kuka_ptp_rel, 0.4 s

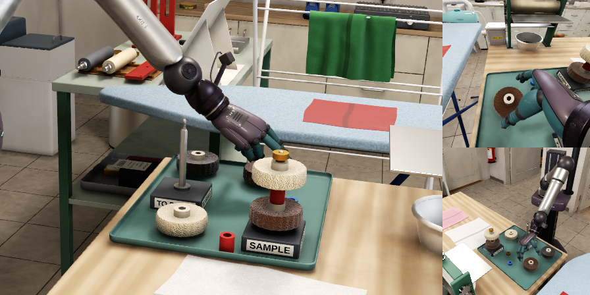R joints -37 48 -32 99 -6 -7 85, 674 121 79, 38 40 -84, 73 -68 0, 96, tips 15 -12 123, 23 106 124, 6 106 125, -10 40 66, -22 39 60. Torso joints 653. Camera 435 -1295 587, 10 94 -33, 99 -9 5

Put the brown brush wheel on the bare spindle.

PTP_REL {A1 -0.74, A2 5.40, A3 -0.81, A4 -2.39, A5 -1.57, A6 -2.22, A7 5.21}
